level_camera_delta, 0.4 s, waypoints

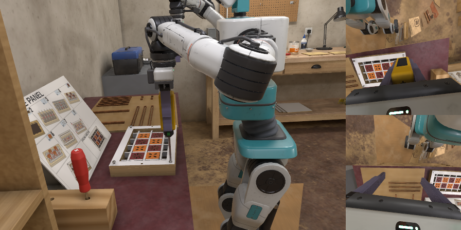R 19 169 1203, 0 100 0, -12 0 -99, 128. L -29 283 690, 0 100 0, -1 0 -100, 42. Base. Camera 450, -2 35 94, 100 5 0

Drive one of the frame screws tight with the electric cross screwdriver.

R499500499500500500500 L500508500500502500490 B500500500
